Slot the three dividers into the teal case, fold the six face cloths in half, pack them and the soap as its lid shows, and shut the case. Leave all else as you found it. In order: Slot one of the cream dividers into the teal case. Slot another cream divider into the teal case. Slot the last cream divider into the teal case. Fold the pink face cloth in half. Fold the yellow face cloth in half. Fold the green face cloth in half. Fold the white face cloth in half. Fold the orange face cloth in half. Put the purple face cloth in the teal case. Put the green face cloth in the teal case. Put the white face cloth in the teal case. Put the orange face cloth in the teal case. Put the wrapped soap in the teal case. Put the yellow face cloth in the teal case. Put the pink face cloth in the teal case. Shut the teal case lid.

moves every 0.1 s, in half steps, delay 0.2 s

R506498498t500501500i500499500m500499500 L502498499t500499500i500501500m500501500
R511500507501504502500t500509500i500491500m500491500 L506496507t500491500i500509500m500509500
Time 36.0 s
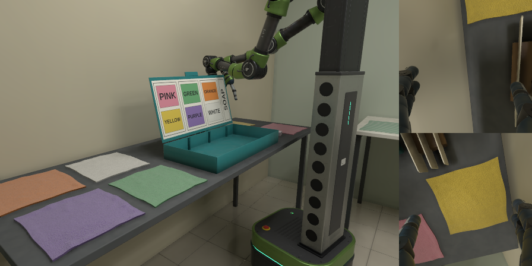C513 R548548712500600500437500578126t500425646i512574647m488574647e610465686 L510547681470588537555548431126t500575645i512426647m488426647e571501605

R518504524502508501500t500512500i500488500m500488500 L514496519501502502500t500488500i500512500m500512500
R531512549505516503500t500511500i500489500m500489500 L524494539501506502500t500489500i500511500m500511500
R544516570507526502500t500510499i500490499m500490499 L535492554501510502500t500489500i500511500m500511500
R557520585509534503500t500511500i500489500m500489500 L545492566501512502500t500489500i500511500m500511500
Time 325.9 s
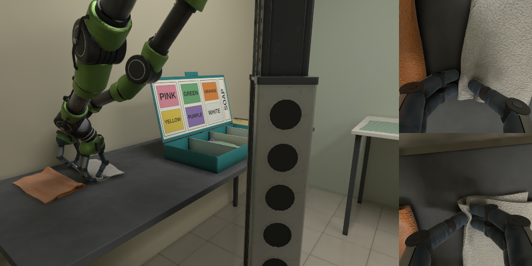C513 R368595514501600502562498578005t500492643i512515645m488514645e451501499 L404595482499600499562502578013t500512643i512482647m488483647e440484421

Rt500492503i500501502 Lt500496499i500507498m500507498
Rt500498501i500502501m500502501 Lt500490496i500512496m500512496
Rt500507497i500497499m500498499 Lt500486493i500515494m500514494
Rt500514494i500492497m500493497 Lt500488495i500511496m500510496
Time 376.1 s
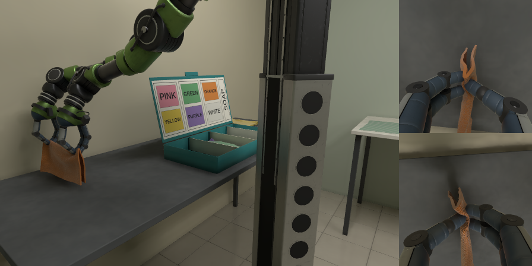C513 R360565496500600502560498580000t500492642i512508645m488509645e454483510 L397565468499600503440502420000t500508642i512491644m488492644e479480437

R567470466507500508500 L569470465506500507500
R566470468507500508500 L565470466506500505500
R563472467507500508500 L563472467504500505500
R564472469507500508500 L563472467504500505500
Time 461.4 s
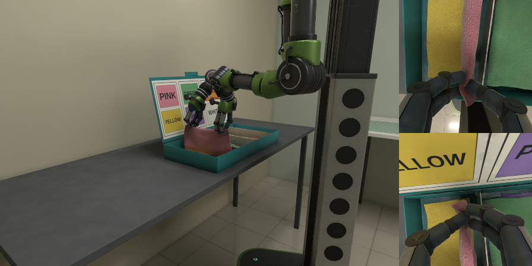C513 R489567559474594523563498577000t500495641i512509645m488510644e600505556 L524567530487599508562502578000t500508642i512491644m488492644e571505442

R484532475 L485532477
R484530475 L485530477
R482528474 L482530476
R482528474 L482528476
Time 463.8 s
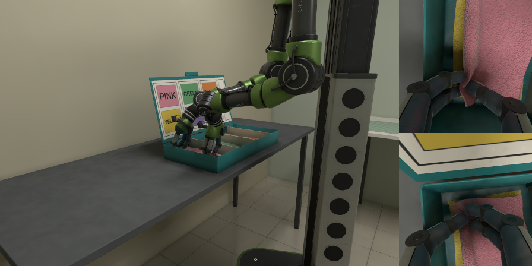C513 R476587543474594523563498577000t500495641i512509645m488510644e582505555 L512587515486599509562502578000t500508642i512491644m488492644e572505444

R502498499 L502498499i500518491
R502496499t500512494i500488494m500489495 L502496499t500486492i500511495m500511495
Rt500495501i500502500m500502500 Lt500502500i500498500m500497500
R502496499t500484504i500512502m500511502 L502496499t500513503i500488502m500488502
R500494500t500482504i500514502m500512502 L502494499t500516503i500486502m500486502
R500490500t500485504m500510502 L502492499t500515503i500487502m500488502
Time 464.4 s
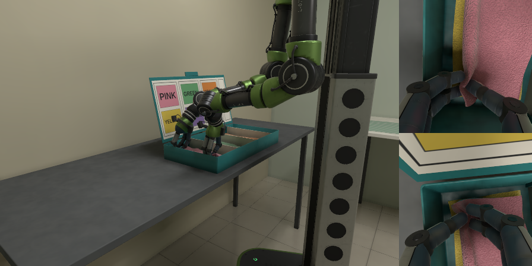C513 R476587543474594523563498577001t500493641i512510645m488511645e582505555 L512587515486599509562502578002t500510642i512490645m488490645e572505444

R500486500t500491502i500505501 L502488499t500506501i500495501m500493501
R499484498t500493501i500501500 L499486498t500501500i500497500m500494500
R501482498 L499482498m500495500
R501478498t500493500i500504500m500504500 L499478498t500503500i500495500m500491500
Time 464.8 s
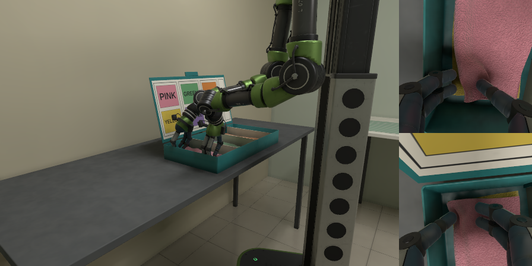C513 R476585543474594523563499577028t500477646i512522647m488522647e583505555 L512585515486599508562502578029t500524645i512478647m488479646e572505443

R503470497t500490500i500508500m500508500 L503470497t500507500i500491500m500486501
R506464498t500495500 L503462497i500493500m500485501
R506458498t500499500 L505458496i500496500
R508456498 L506456498i500499500m500499500
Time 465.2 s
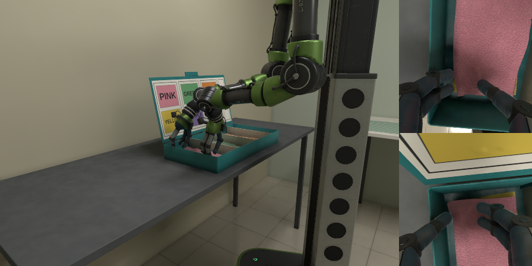C513 R476581543474594523563499577042t500468646i512527647m488527647e584505555 L512581514486599509562502578040t500528645i512472647m488471647e573505442

R510446499 L510448497m500504500
R518438503 L515440495m500505500
R529434514 L522438496m500504500
R538438524 L526442496
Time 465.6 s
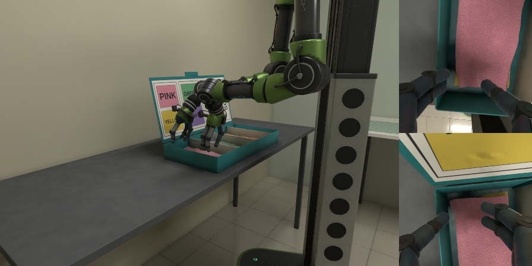C513 R477573543474594523563499577044t500468646i512530647m488530647e588506556 L513573514486599509562502578045t500531645i512470647m488467647e576505440

R539450526499500498500 L526456496
R532464522 L520470498
R520482513
R509492508 L506494500
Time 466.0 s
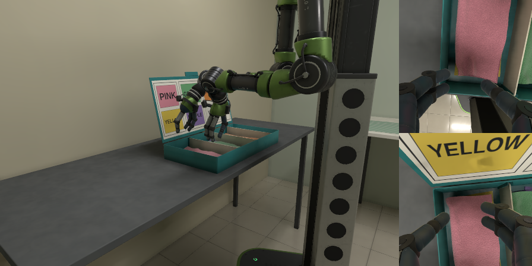C513 R483563546474594523563499577044t500469646i512530647m488530647e595506557 L517564513486599509562502578044t500531645i512470647m488470647e578504437

R503498503500500500500
hold
hold
B499500499
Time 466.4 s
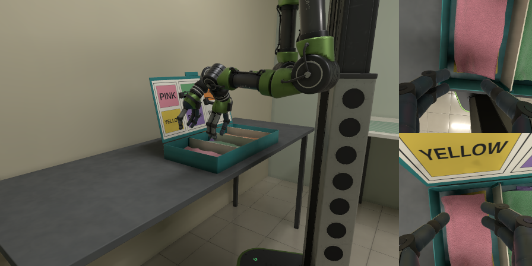C513 R485562548474594523563498578044t500469646i512530647m488530647e596505557 L518563513486599509562502578044t500531645i512470647m488470647e578504437

B493501492
B480503480
B466505465
B454507453
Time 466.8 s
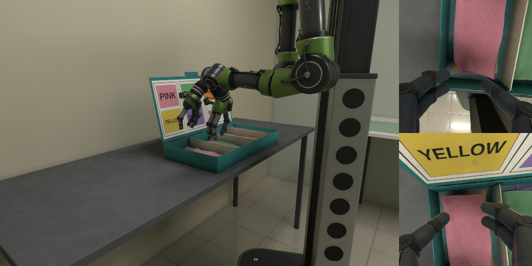C513 R486562549475594523564498577044t500469646i512530647m488530647e601505556 L519563514487599509564502577044t500531645i512470647m488470647e580504436

B445509444
B440510439
B439511437
B442511439
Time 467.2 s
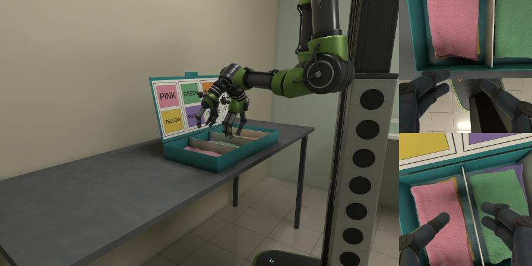C513 R515561556478594526575499566044t500469646i512530647m488530647e631505545 L542563517488599511574502567044t500531645i512470647m488470647e592504430

B449509446
B459507456
B470505469
B484502483
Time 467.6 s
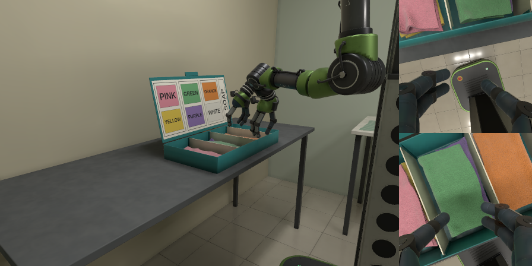C513 R548561559483594530585499553044t500469646i512530647m488530647e658505530 L568563516490599513584502554044t500531645i512470647m488470647e601504423

hold
hold
hold
hold
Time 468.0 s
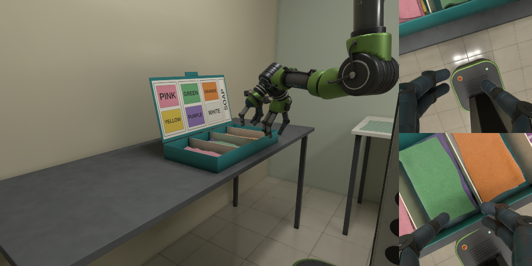C513 R557561558484594531587499549044t500469646i512530647m488530647e663505527 L575562514490599513587502550044t500531645i512470647m488470647e602504422

hold
hold
hold
hold
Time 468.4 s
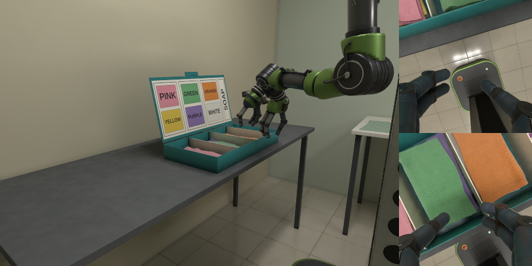C513 R555562559485594530587498549044t500469646i512530647m488530647e663505527 L574563515490599513587502550044t500531645i512470647m488470647e602504422

hold
hold
hold
hold
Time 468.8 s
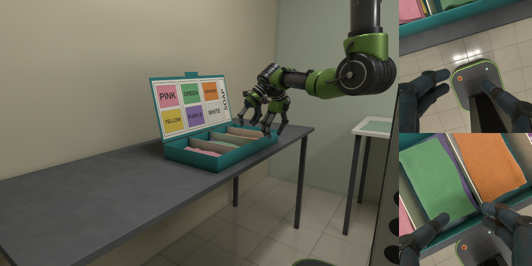C513 R556562559485594531587498549044t500469646i512530647m488530647e662505527 L574563515490599513587502550044t500531645i512470647m488470647e602504422

R503496497 L503496497
R502486499e500488500 L502488499e500488500
R502470499e500470500 L502470499e500470500
R500454500e500454500 L500454500e500454500
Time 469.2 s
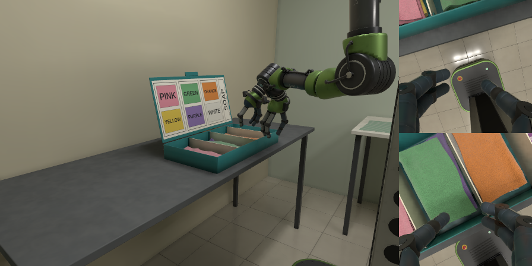C513 R556561559484594531587498549044t500469646i512530647m488530647e663505527 L574563515490599513587502550044t500531645i512470647m488470647e602504422

R502446499e500448500 L502444499e500448500
R501448498e500448500 L501448498e500448500
R501458498e500456500 L501460498e500456500
L501478498
